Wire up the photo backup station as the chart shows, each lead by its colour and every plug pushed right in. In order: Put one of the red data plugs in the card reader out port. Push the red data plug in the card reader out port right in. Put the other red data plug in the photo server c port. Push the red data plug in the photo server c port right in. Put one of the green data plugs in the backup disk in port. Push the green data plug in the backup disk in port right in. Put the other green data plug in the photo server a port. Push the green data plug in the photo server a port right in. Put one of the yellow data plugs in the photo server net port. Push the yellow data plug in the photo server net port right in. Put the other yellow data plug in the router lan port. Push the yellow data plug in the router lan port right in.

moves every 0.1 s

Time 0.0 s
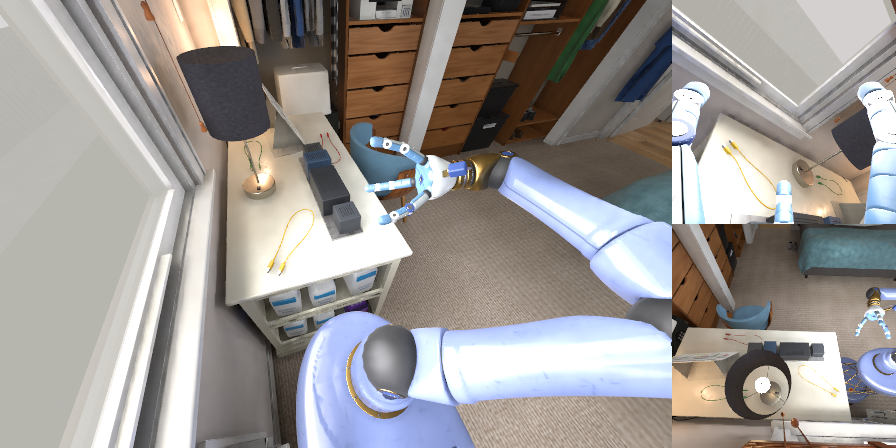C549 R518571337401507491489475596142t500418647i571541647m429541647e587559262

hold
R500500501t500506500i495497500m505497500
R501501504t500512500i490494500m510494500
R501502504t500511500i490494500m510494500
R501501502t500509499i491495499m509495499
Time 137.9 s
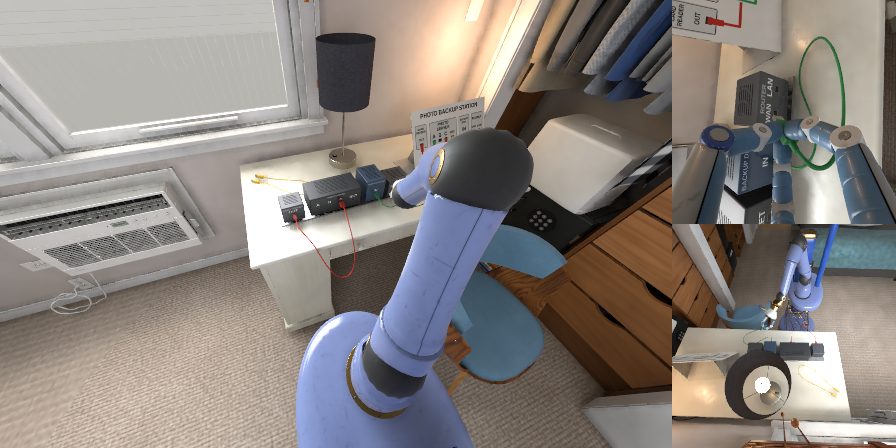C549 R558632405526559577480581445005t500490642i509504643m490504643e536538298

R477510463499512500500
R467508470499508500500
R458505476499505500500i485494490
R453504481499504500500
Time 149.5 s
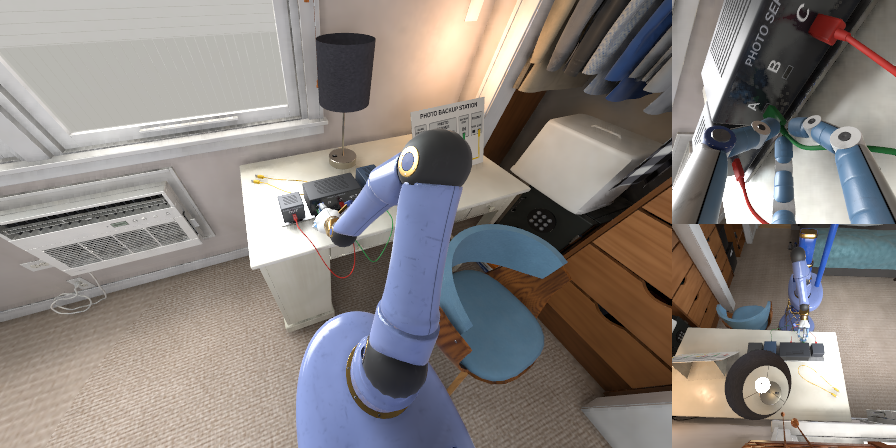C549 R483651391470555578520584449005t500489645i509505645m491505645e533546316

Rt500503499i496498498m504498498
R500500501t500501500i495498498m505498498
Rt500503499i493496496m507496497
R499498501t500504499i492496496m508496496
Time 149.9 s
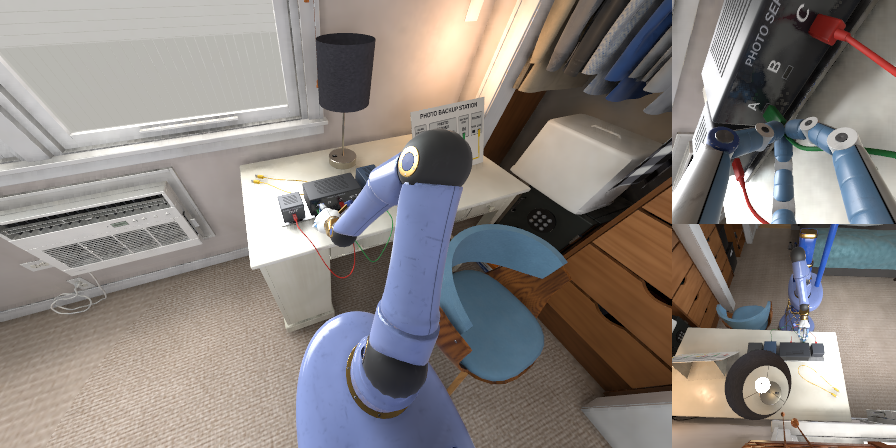C549 R483651391470555578520584449003t500492644i509505645m492504645e533546316

R498497502t500504498i491495495m509495495
R498498504t500505497i490494494m510495494
R498499505t500506497i489494494m511494494
R498499506t500506497i488493493m512493493
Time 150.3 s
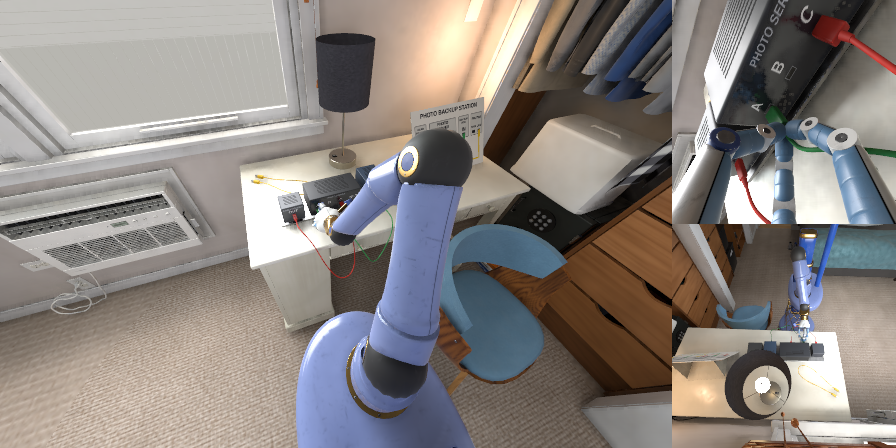C549 R482651392470555578520584449001t500494643i508505645m492505645e533546316

R497499507t500507497i487492492m513492492
R497500508
R498500507t500506497
R498500507t500505498i488492493m512493493
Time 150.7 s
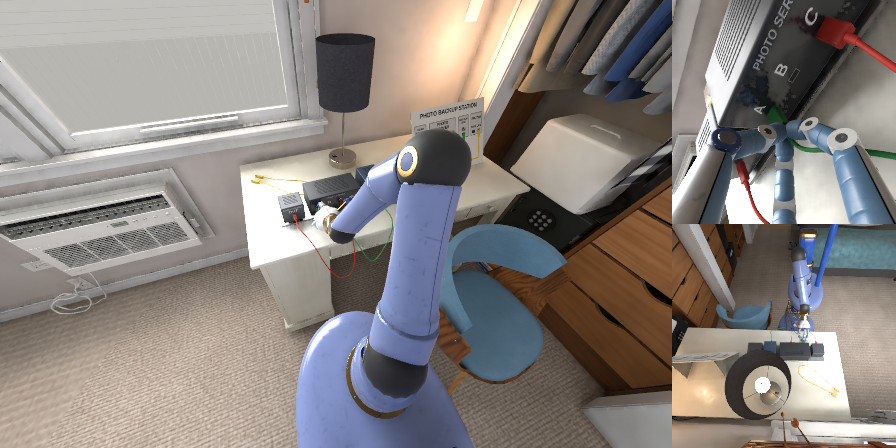C549 R482650393470555578520584449001t500495643i508506645m492506645e532546316

R497500509t500504498i489493494m511493494
R496500510m510493494
R496500510t500502499i490493494
Rm510492494
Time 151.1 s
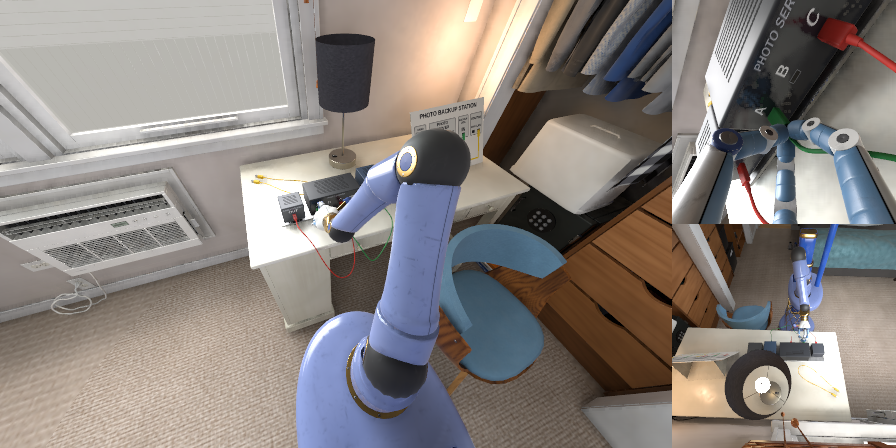C549 R482650393470555578520583449002t500496642i509507646m492507645e532546317

hold
hold
R499501504i488491493m511491493
R500501499
R501500498t500498501i493494496m506494496
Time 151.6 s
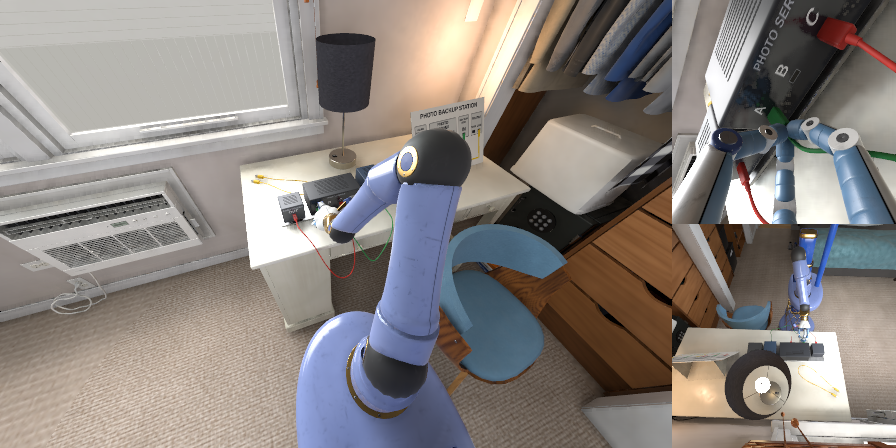C549 R482650393470555578520584449001t500496643i509506645m492506645e532546316

R500500499t500491502i502500499m498501499
Rt500486503i507505501m492505501
Rt500486503i508505501m491506502
Rt500492502i507505502
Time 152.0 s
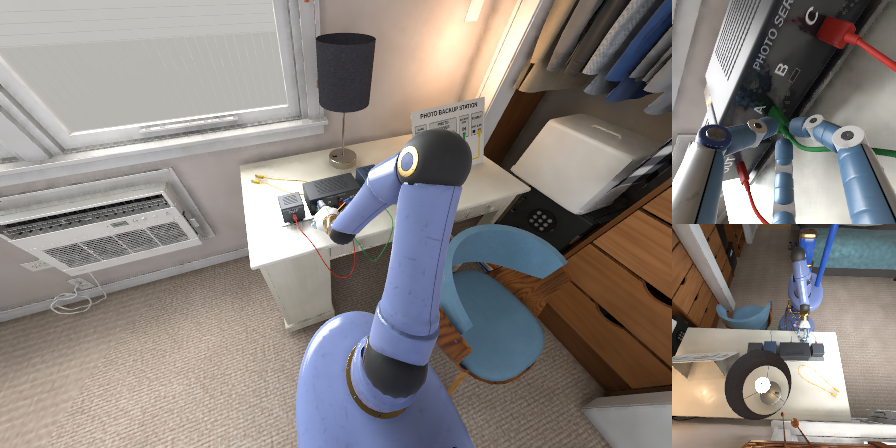C549 R482650392470555578520584449018t500482646i514508646m486508645e533546316

Rt500498500i503502501
Rm499500500
hold
hold
R501499499
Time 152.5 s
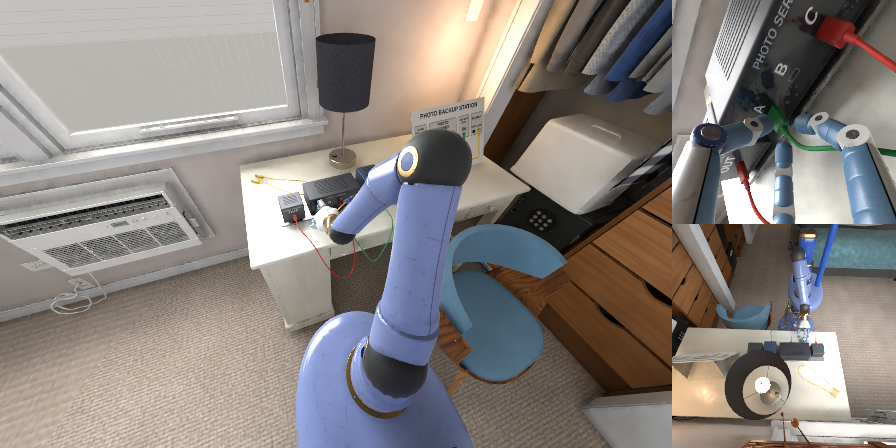C549 R482650392470555578520584449024t500480646i517510647m483510646e533546316

hold
hold
hold
hold
R502489495t500499500i501500500m499501500
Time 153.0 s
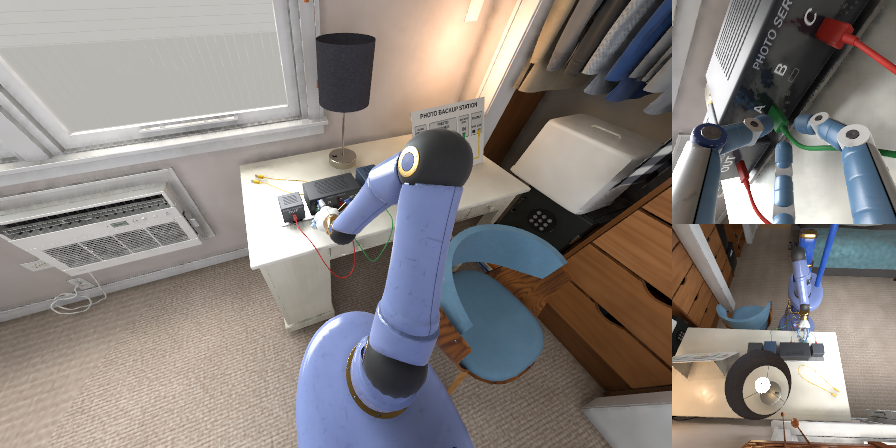C549 R482650392470555578520584449024t500480646i517510647m483510646e533546315

R504477489
R505464486e502478458
R505458488501499500500e505479452
R503466495504495498500e509488466
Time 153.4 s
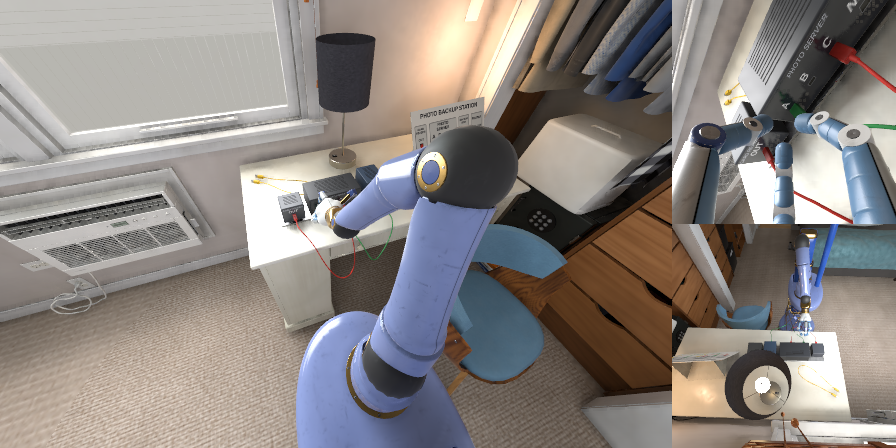C549 R484637387469554578520584450026t500479646i518510647m482511646e533537299

R500478502508490497500e516498488
R499486508510487496500e527506503
R500489508511486495500e531509509
R500490508512486495500
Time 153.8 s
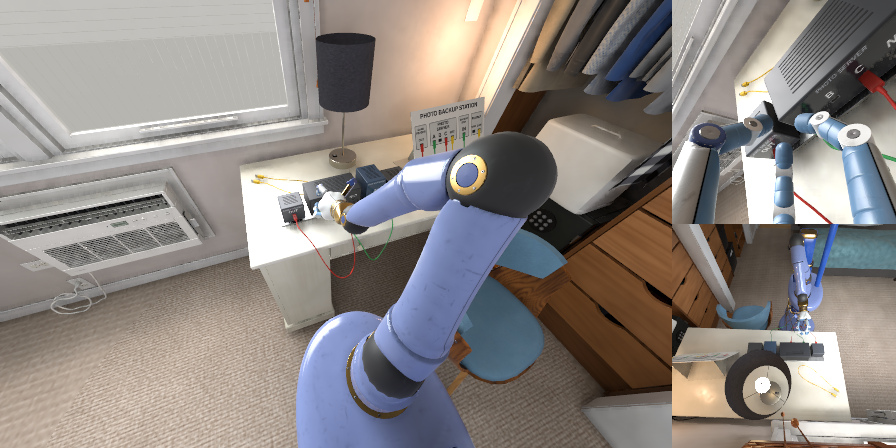C549 R484629389459546579533588466026t500479646i518510647m482511646e542538297

R500491508513485495500
R500492508512485495500
R500493508512486495500
R499494508512487494500
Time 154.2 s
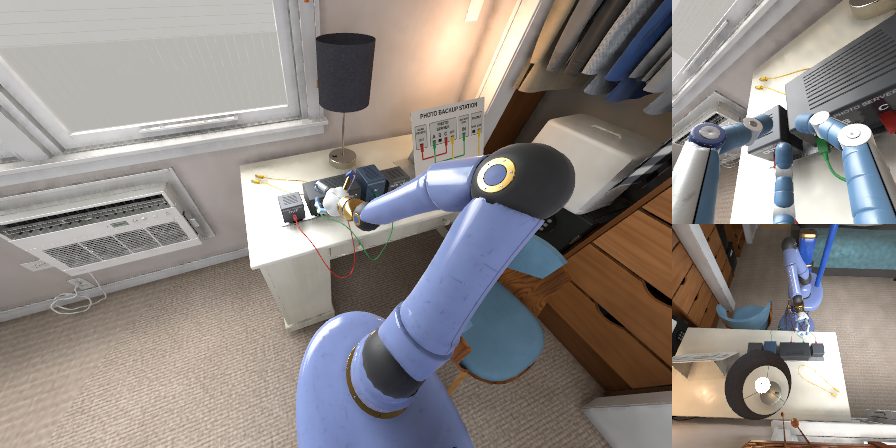C549 R483624392445534576546589494026t500479646i518510647m482511646e553543301

R500494508512487494500
R500494507512486493500
R500495508512486493500
R499496508512487493500e521517509
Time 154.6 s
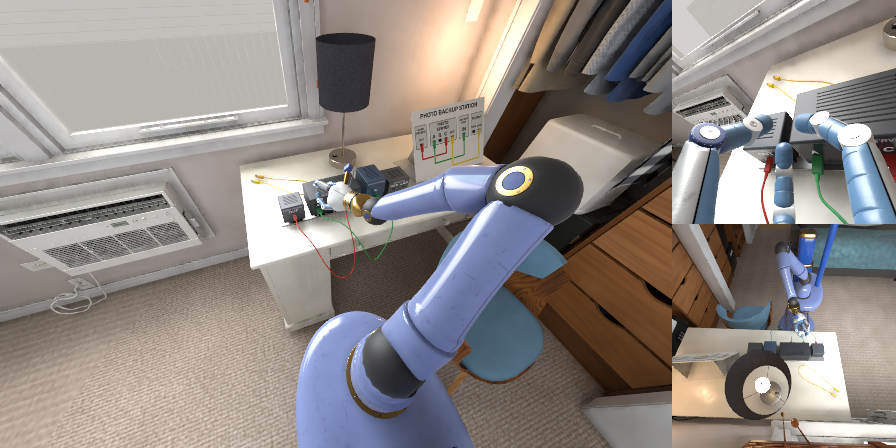C549 R483622396434527570554582519026t500479646i518510647m482511646e563550305

R499496508512487493500e519517508
R499496508512488492500e519518507
R499496508512488492500e519519507
R499496508512488491500
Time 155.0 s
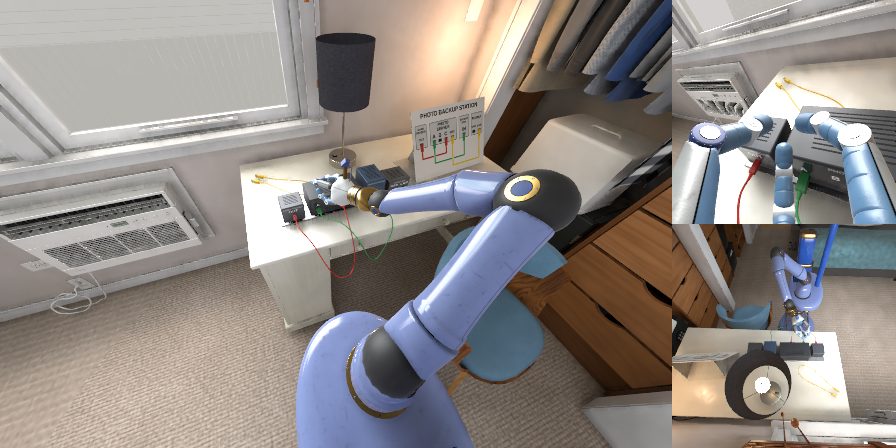C549 R482620399425524562557570543026t500479646i518510647m482511646e571557308

R499496508512488491500
R500496508512488491500e506510507
R500496509512488490500e494500507
R499496508512489490500
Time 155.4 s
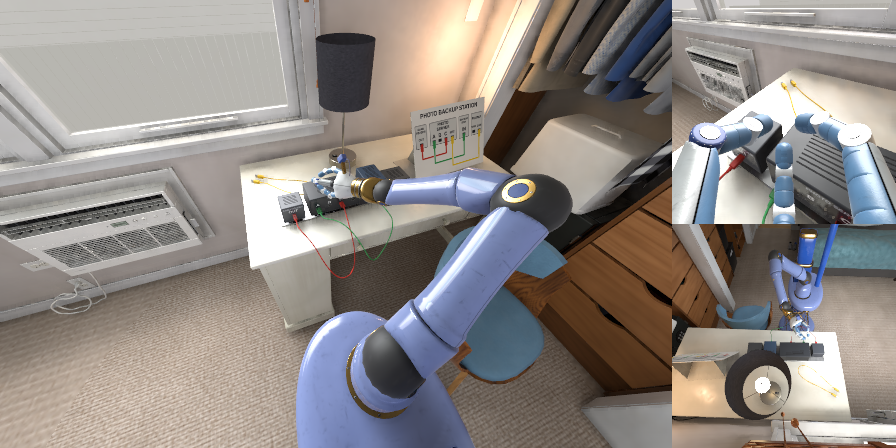C549 R482618402419524553557551564026t500479646i518510647m482511646e573561311

R498497508511490490500
R499496508511490489500
R499496508512490488500
R499496508512490488500
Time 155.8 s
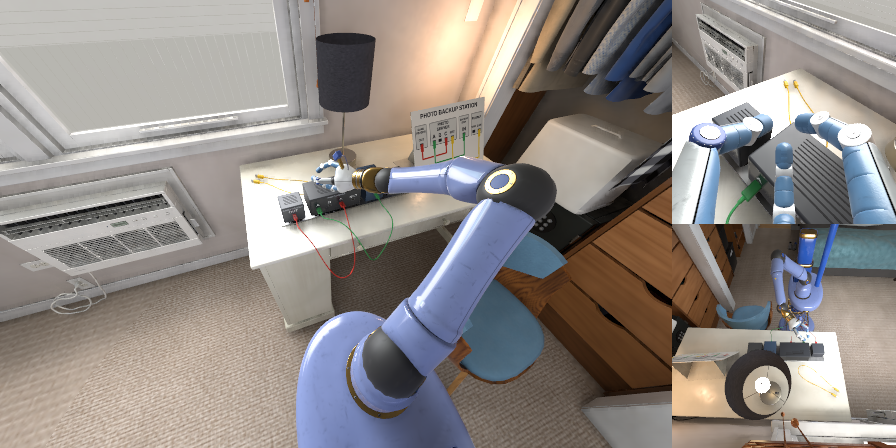C549 R481617405416529545553530580026t500479646i518510647m482511646e567558313

R499497509511490488500
R498498509511491488500
R498498508511492487500
R499498508511492487500e487496504
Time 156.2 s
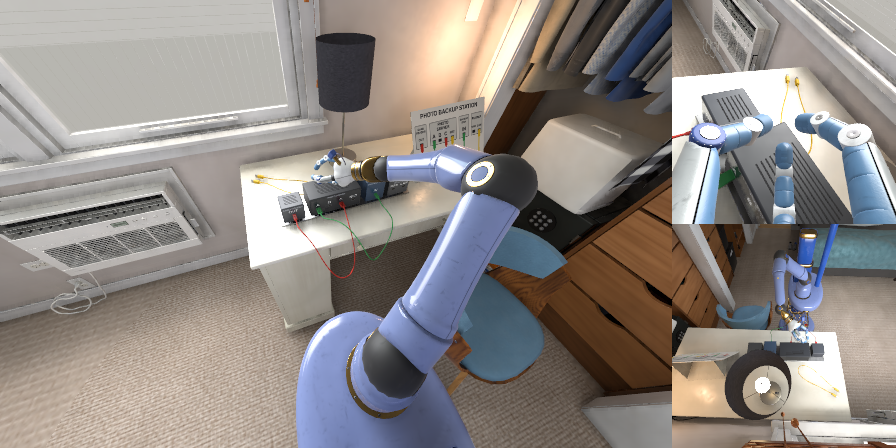C549 R480616408416538539545506589026t500479646i518510647m482511646e561556316

R499498508511492486500e487496504
R499500508510492486500e481492504
R498499508510492486500e478491504
R498500508510493486500e478492502
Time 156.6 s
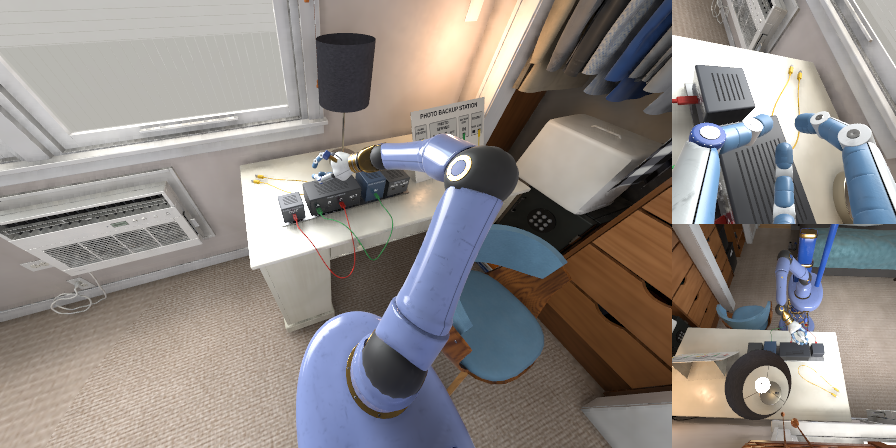C549 R480617412420548536533484593026t500479646i518510647m482511646e554553318

R499502508510494485500e476492501
R498502507510494485500e475491500
R498502507509494485500e477492500
R499502506507496488500e483495500
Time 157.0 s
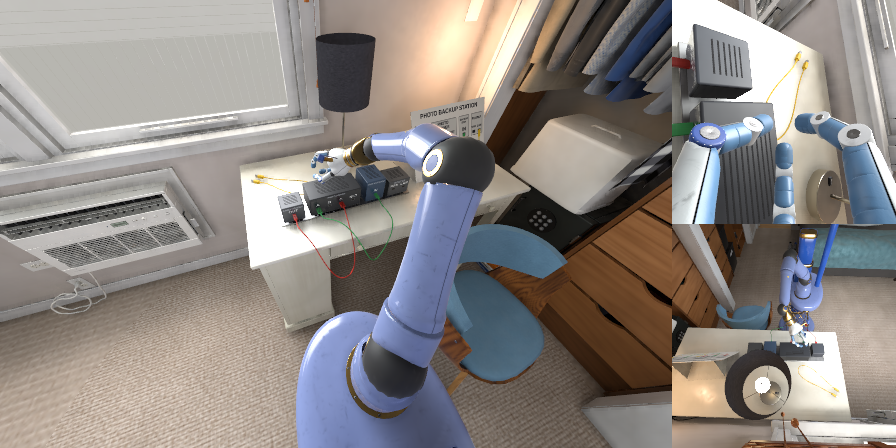C549 R479618414427558537520467592026t500479646i518510647m482511646e544550319

R499501504506497491500e486496499
hold
hold
hold
R500500500 B502502500
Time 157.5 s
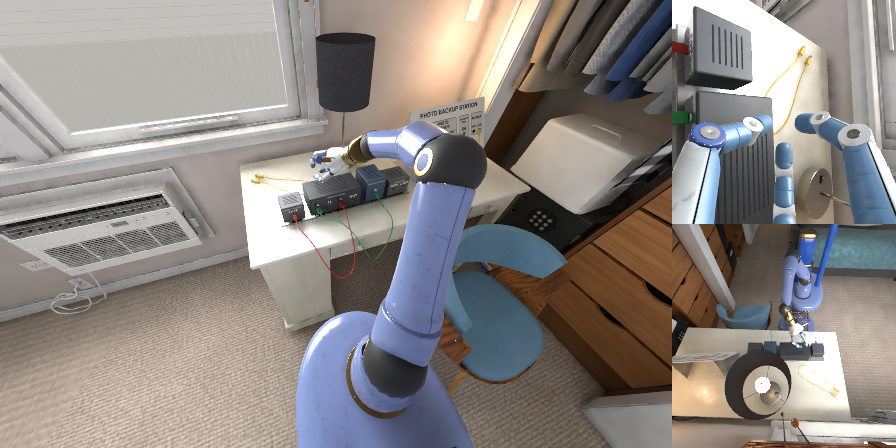C549 R479619415431561538515461591026t500479646i518510647m482511646e540549318

B508506500
B516512500
B525517500
B532522500
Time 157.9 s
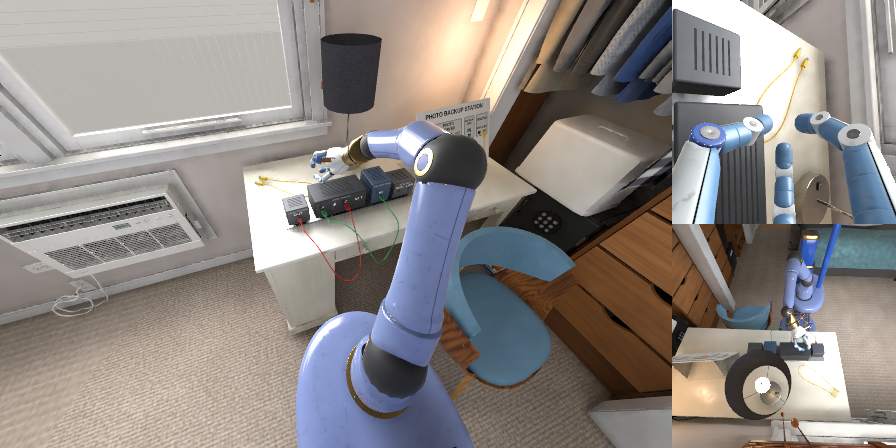C549 R479619416431561538515461591026t500479646i518510647m482511646e539549320

B537526500
B540529500
B541529500
B540528500
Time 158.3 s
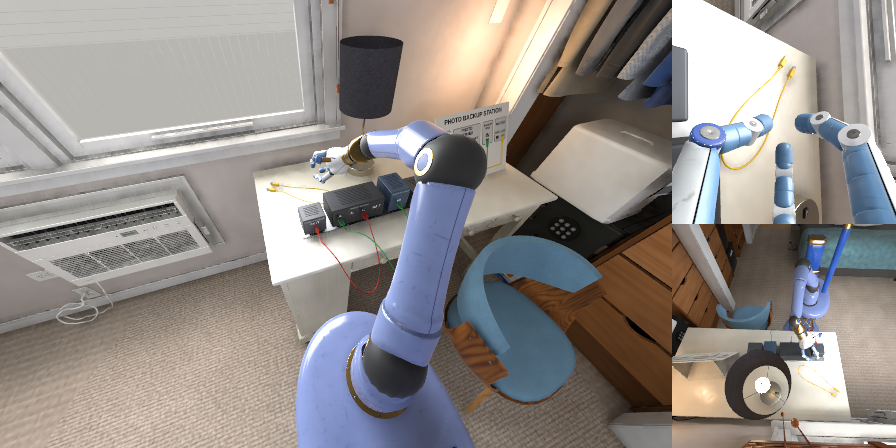C549 R479619416431561538515461591026t500479646i518510647m482511646e538549320

B537526500
B531522500
B524517500
B516511500
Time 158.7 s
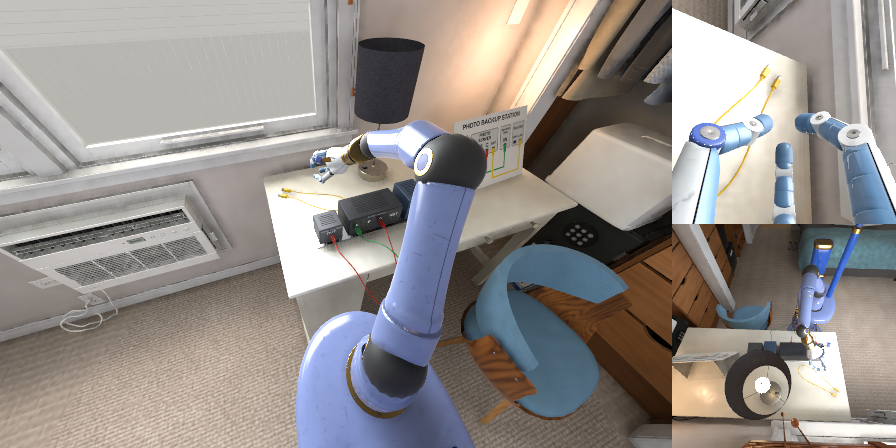C549 R479619415431561538515461591026t500479646i518510647m482511646e541549318

hold
hold
hold
hold
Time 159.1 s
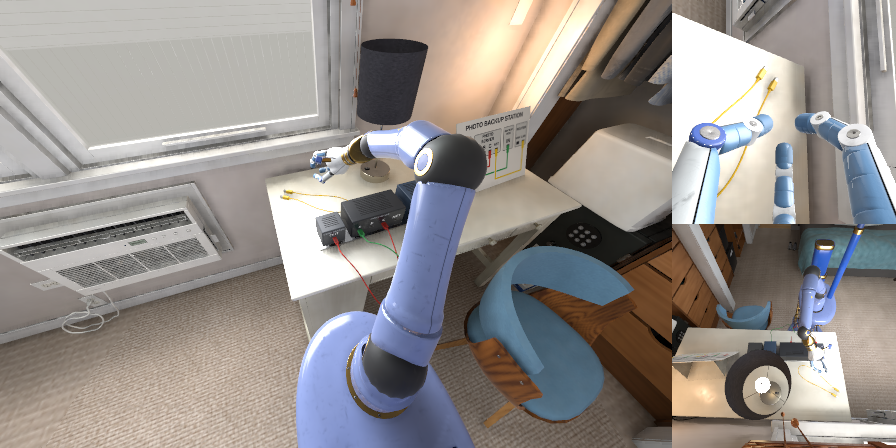C549 R479619416431561538515461591026t500479646i518510647m482511646e540549318

hold
hold
R493505506500497500500
R485512512500495501500
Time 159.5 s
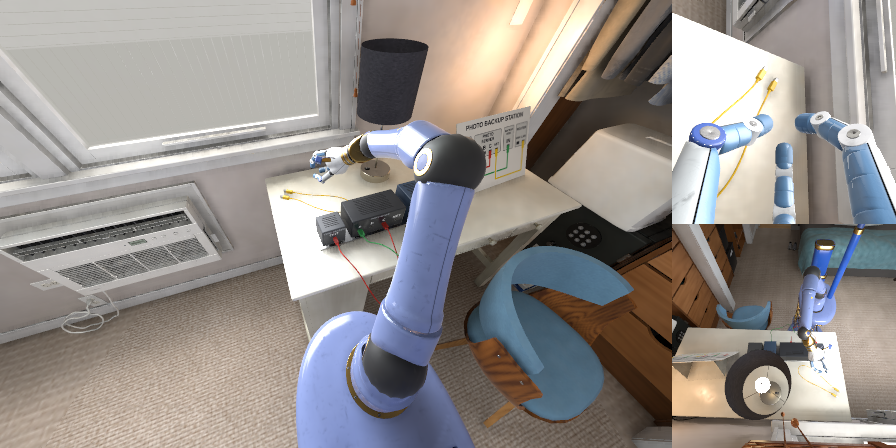C549 R479619416431561538515461591026t500479646i518510647m482511646e540550320

R478523518501493502500e491523529
R475530520501491502500e489531534
R473535521501491501500e490538536
R475539521501492501500e487540534
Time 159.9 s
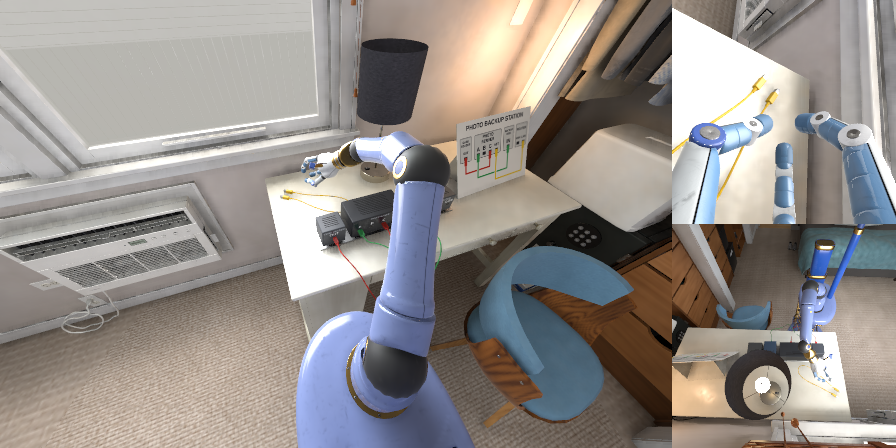C549 R468631424425559528503461592026t500479646i518510647m482511646e536563334

R477540518502493502500e483539530
R479539515502494502500e485538525
R483532511501496501500e489531517
R487522506e493520510
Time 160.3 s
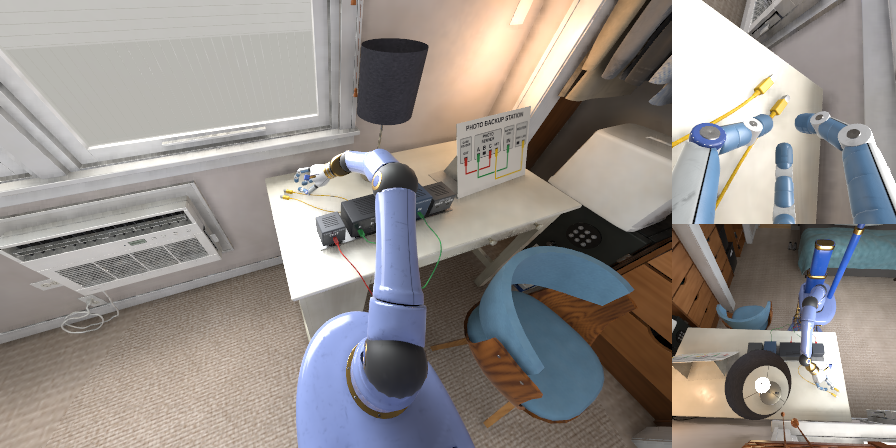C549 R459647430421557522496459591026t500479646i518510647m482511646e530579344

R492512502
hold
R500500500
hold
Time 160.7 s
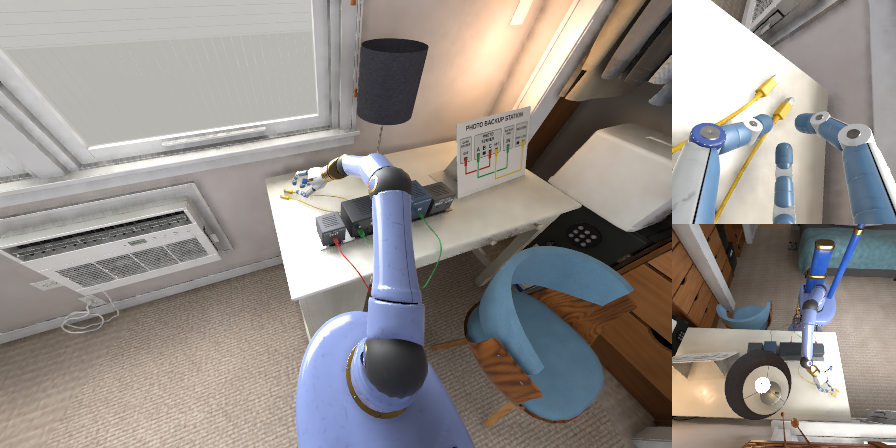C549 R457650431421557522496459591026t500479646i518510647m482511646e529582346

R499500501
R493502503
R486506506
R481509509
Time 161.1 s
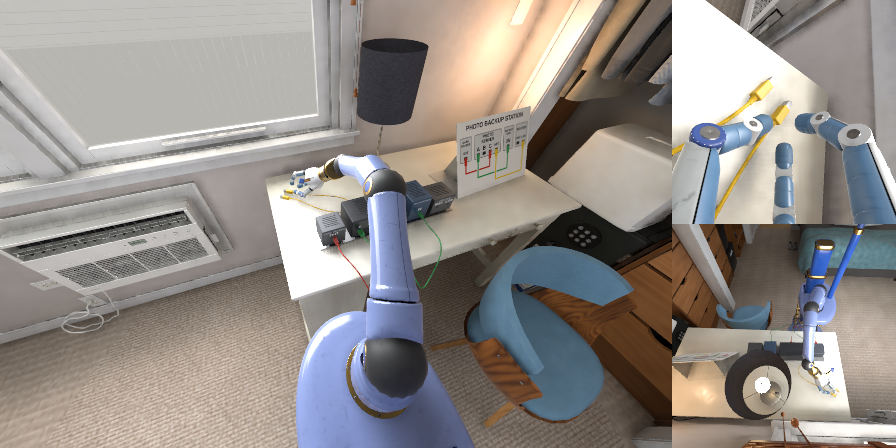C549 R453652433421557522496459591026t500479646i518510647m482511646e526584347

R479511510
R484511507
R491511504
R496509502
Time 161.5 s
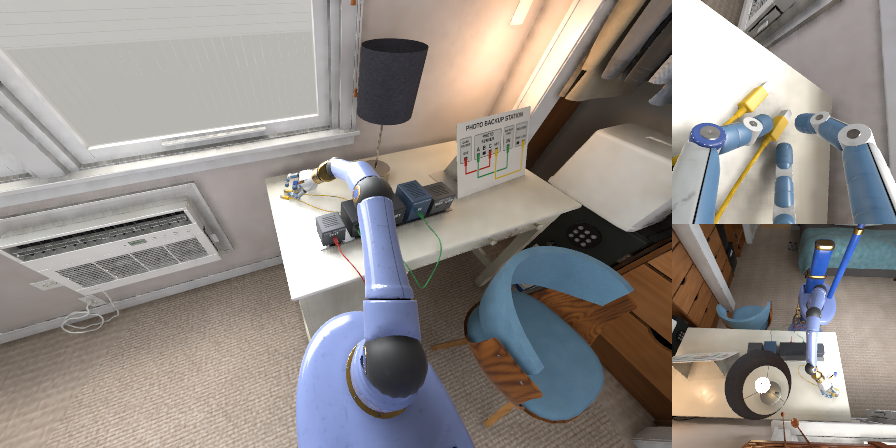C549 R447657435421557522496459591026t500479646i518510647m482511646e520591349

R497507501
R498505500
hold
Rt500499501
hold
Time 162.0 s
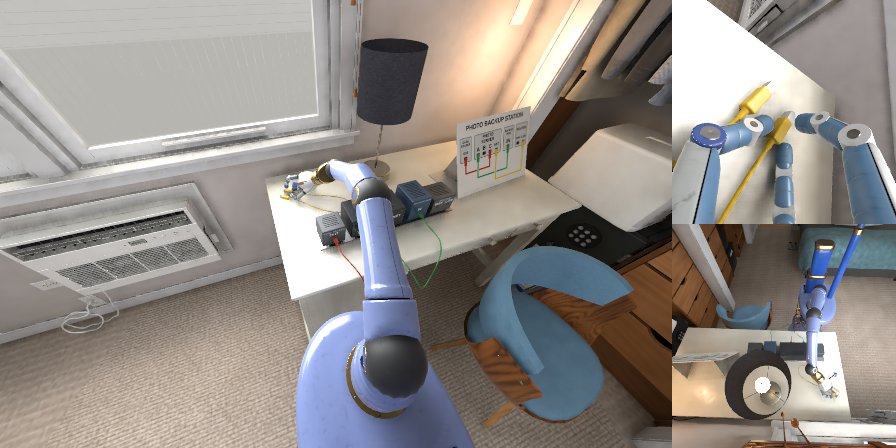C549 R446658436421557522496459591025t500480646i518510647m482511646e520592350

Rt500501501i498499500m502499500
Rt500501500i496498499m503498499
Rt500507497i489494495m510494495
Rt500512495i483491491m516491492
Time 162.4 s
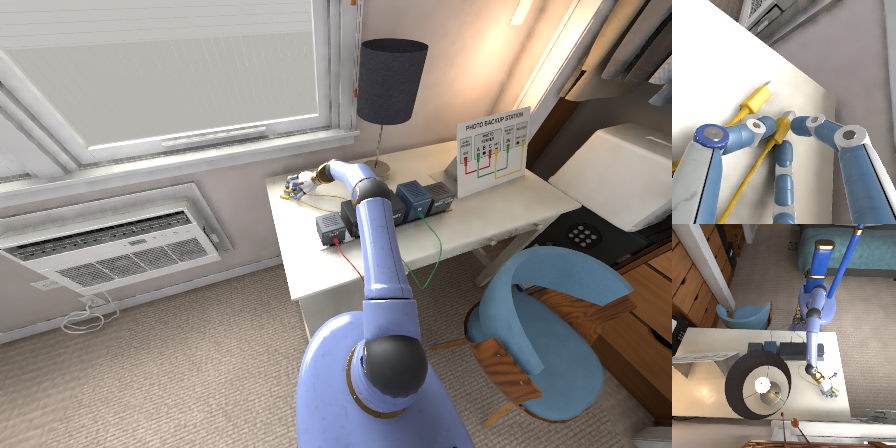C549 R446658436421557522496459591013t500484645i511506644m488507644e520592350

Rt500500501i500500501m499500501
Rt500495502i503502504m494503503
Rt500499500i504502503m498499501
Rt500508496i492495495m509494495
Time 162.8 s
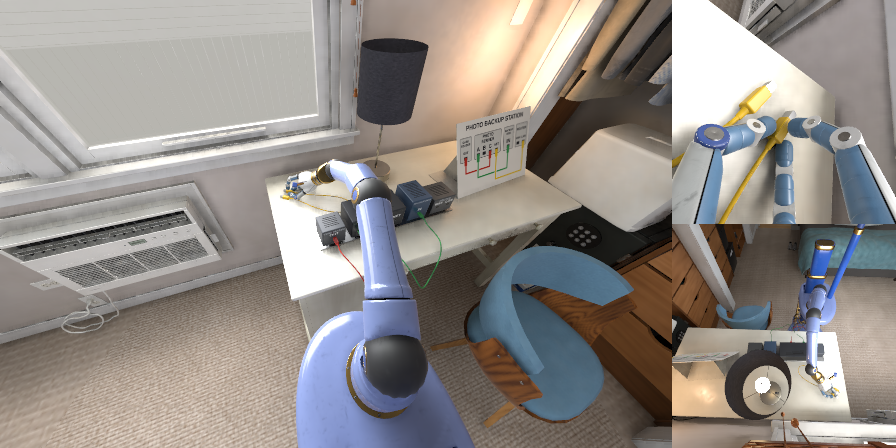C549 R446658436421557522496459591014t500483645i511506645m486508645e520592350

Rt500515493i484491489m518489490
Rt500512494i487492491m515491491
Rt500508497i494496497m510493495
Rm510493494
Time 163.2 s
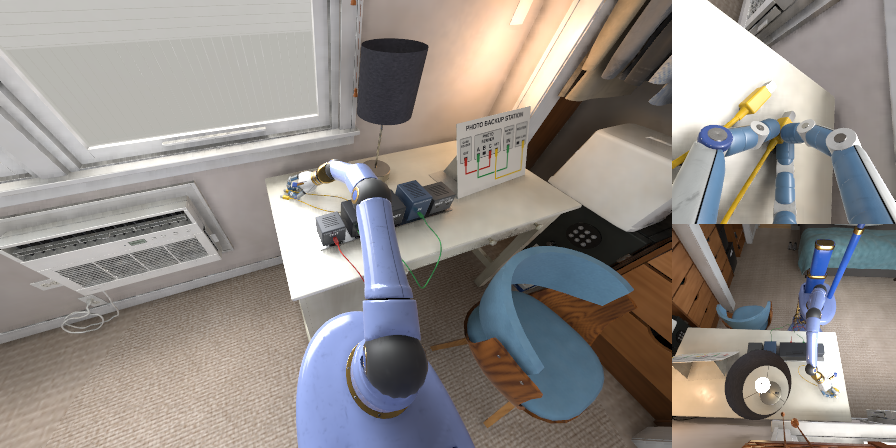C549 R446658436421557522496459591005t500487645i505503642m490508644e520592350

hold
hold
R502489499
R506478498
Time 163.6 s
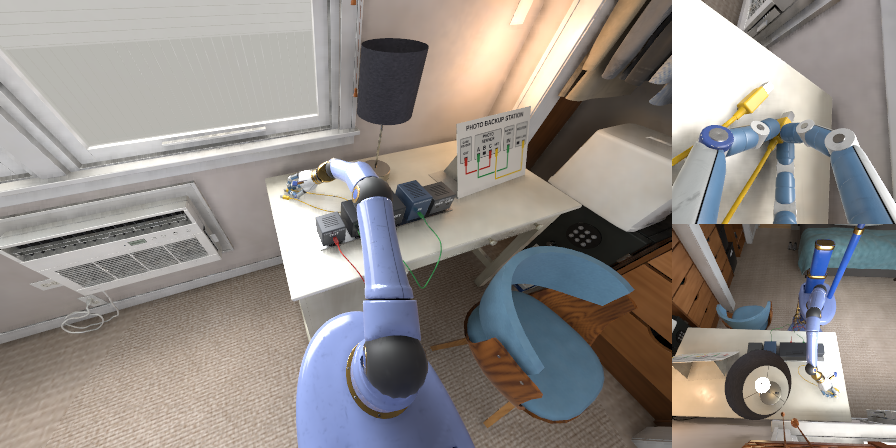C549 R447655435421557522496459591005t500487645i504502642m490508644e520591349

R520473492500503500500
R534475485500504500500
R543476481500505500500t500509495i494497495m511492493
R545477480500505500500t500510494i492496494m513490491
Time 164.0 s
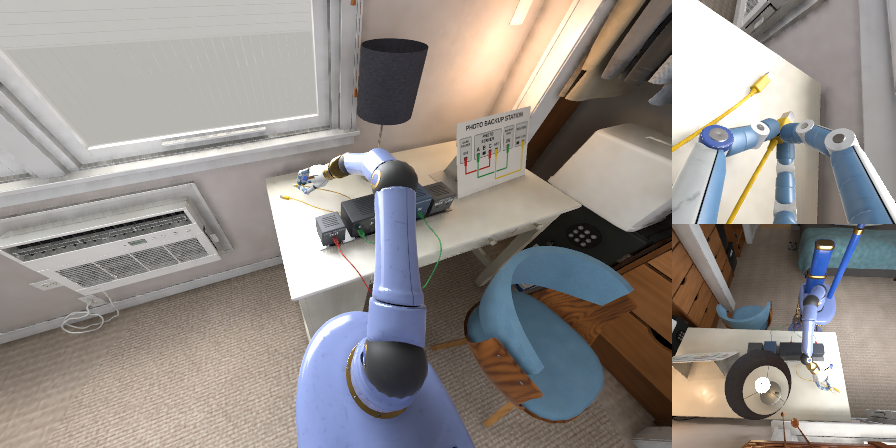C549 R459646431422557527501459591005t500487645i504502642m490508644e529576343

R545478480499505500500t500512494i490494493m515489490
R545478480499505500500t500512493i490494493m516488489
R545480479499505499500
R545482478500505499500m515489489
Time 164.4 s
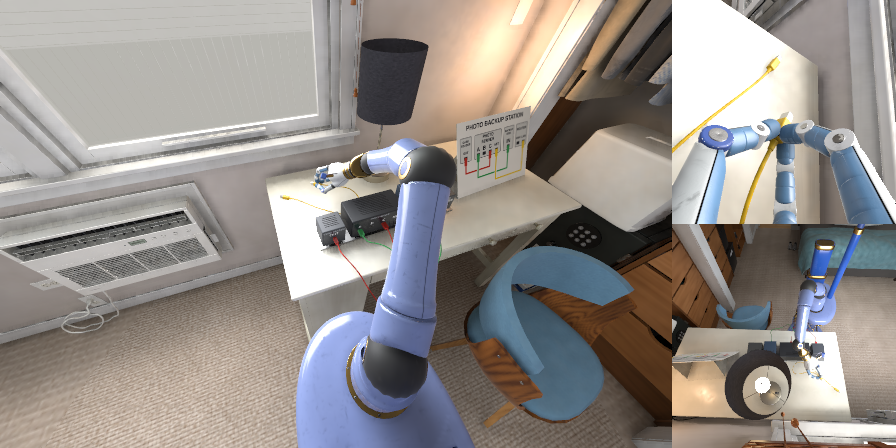C549 R481636421426557534510459591004t500487644i504502641m490507644e539561331

R546484477500505500500
R545487476499506500500e518479471
R545488475499506500500
R546487475499506500500
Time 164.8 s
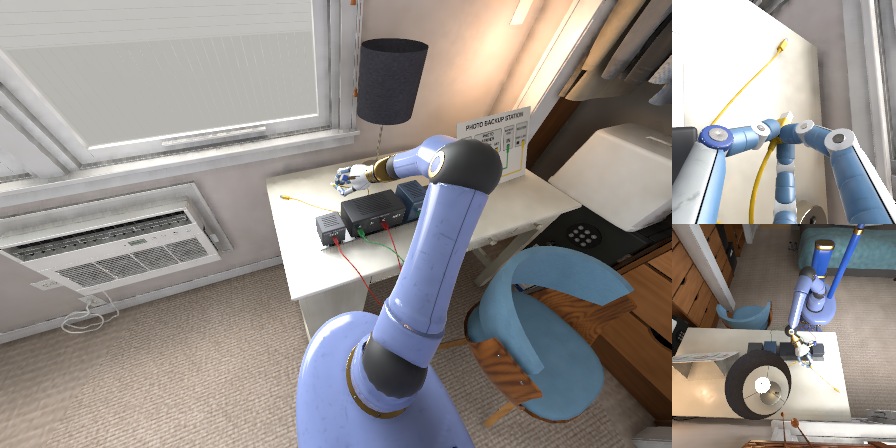C549 R498631413429557540517459589004t500487644i504502641m490508644e547551319

R546488475499506500500
R545488475500506500500
R545488475500505500500
R545488475499505501500
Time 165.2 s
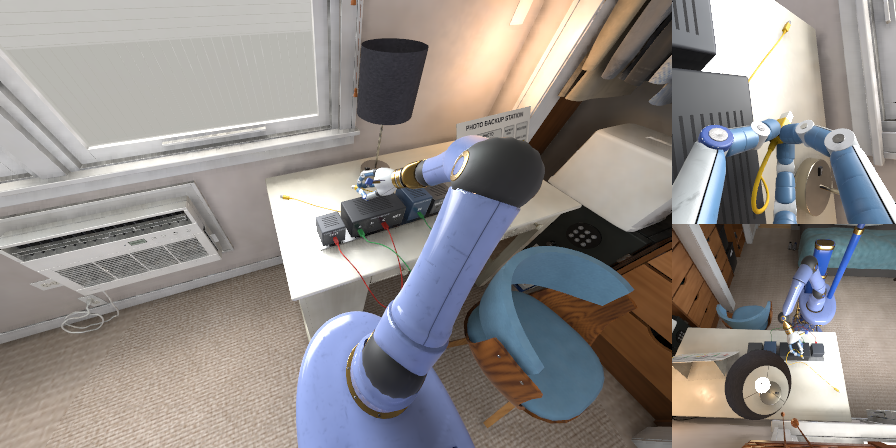C549 R520625401433557547526459587004t500487644i504502641m490508644e549544306

R545490474499506501500
R544493473500506500500e505492478
R541499470500504500500e507494480
R540506467500504500500
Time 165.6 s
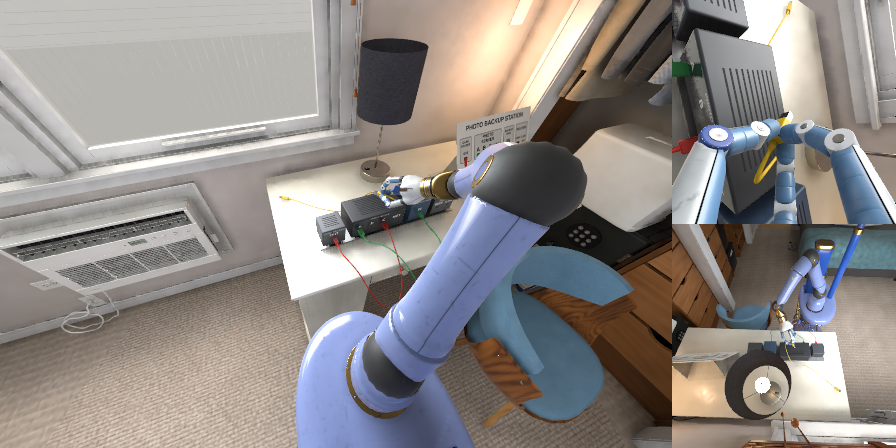C549 R538624390437557553533459585004t500487644i504502641m490508644e551540297

R538510465499504500500i490495493m515488489
R537512464499503500500
R534512466500504500500
R530509470501506500500
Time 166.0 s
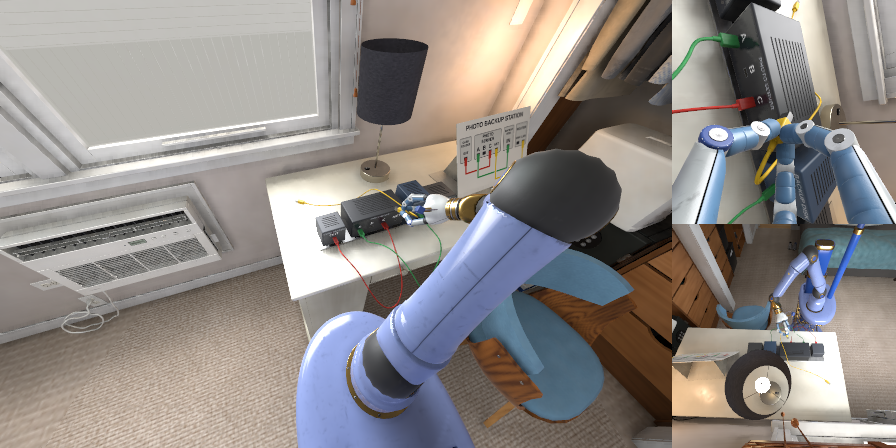C549 R553628375441557557539458582004t500487644i504502641m490507644e553539291

R521505478502509500500
R513500485504512500500
R505496493505515500500
R501493497506517501500
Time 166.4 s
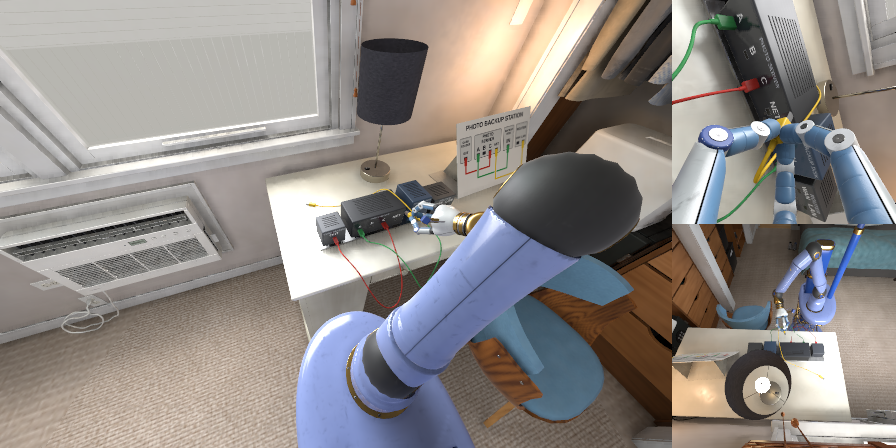C549 R559628371451553569552454572004t500487644i504502641m490507644e550537286

R499492499506517501500
R498492500506517499500
R498494500503517498500
R498495499500517497500
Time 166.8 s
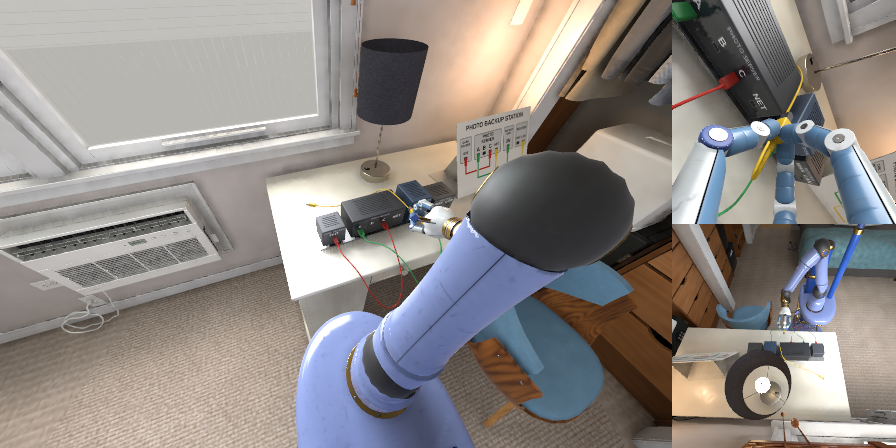C549 R559625371471548583568449553004t500487644i504502641m490507644e541534280

R498496500497517495500m514487489
R498497500495518493500
R498497500494517493500
R498497500494517493500
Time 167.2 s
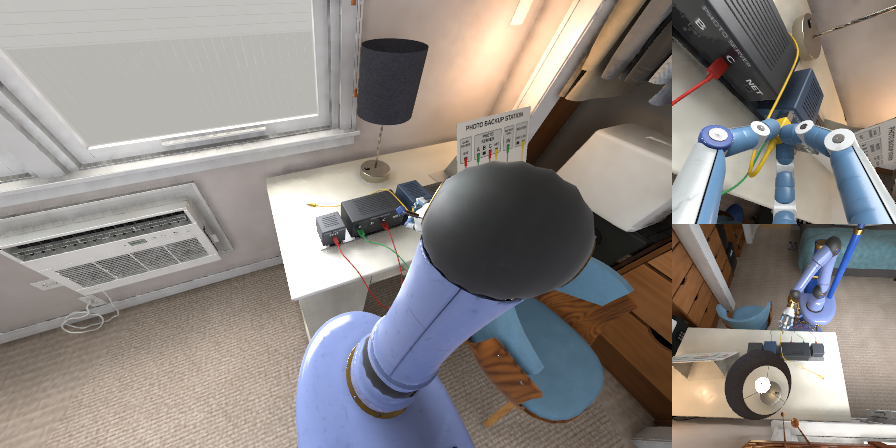C549 R559624371500555584575445536004t500487644i503502641m490507644e527531274

R498497501493517493500
R498498501492516494500i491496494m515487489
R498498501490514496500
R498499501488513497500
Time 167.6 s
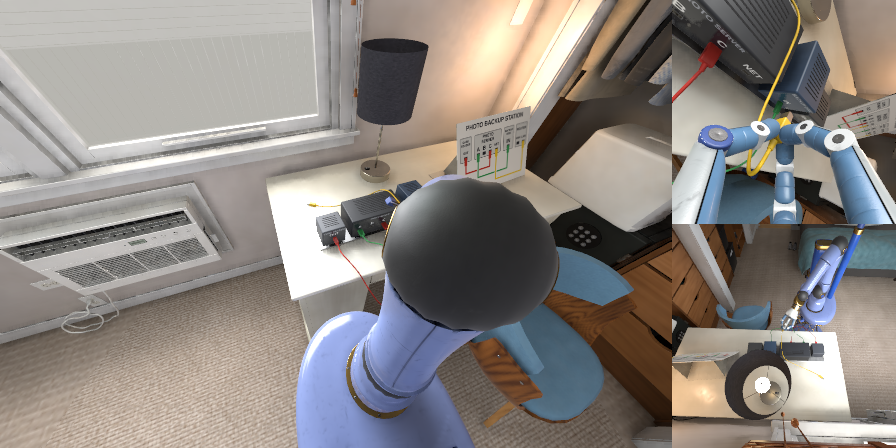C549 R559624371522564573578443526003t500487644i503502641m490507644e519531269

R499499502486512499500
R499499502485510500500
R500500501490506500500
R500500500496502500500
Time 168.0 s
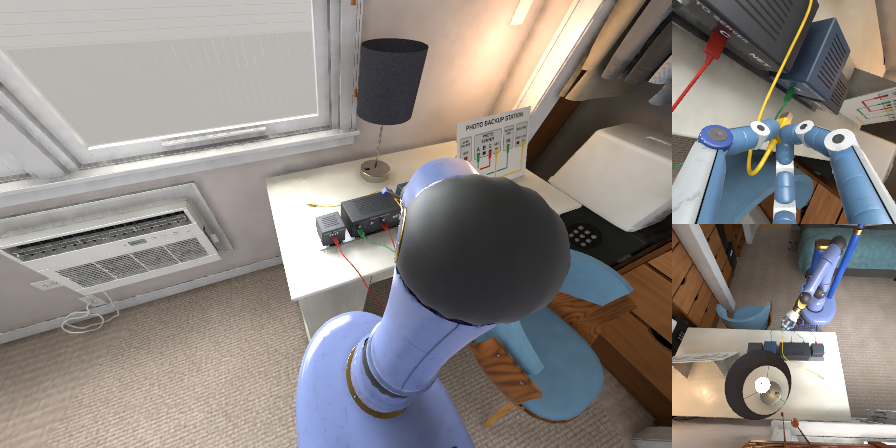C549 R559624371531575559580447526003t500487644i503502641m490507644e521531269

hold
hold
R500500501493504500500
R500501501486508501500
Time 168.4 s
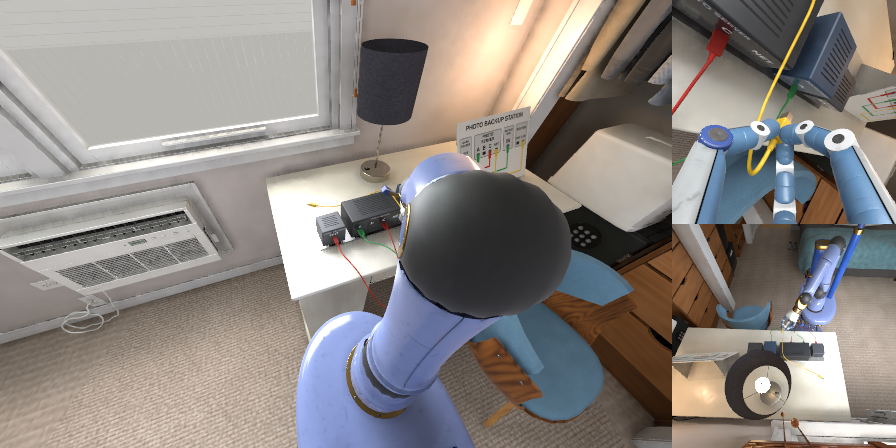C549 R559624371532579552582449527003t500487644i503502641m490507644e522531271

R500501502483510501500i492495495
R500501502483510501500
R500501503484510502500
R500501503485509504500
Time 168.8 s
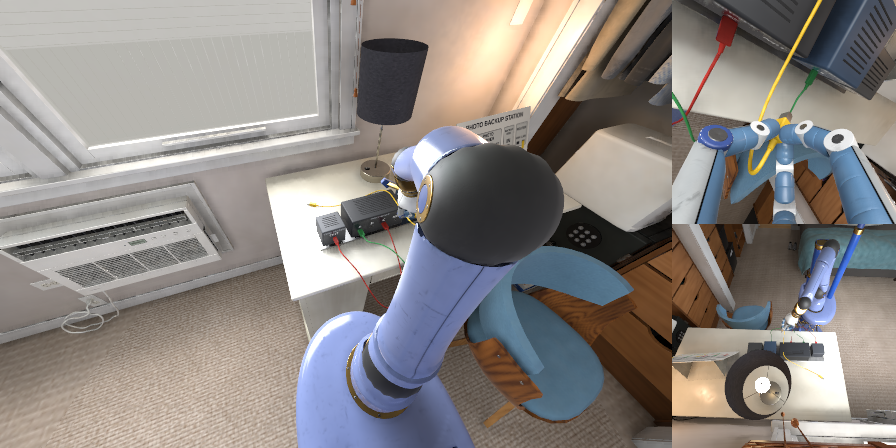C549 R559625371536589527587457526003t500487644i503502641m490507644e528532280

R500502502486507507500
R501502502487506511500
R501503501488506513500
R501503501488505515500
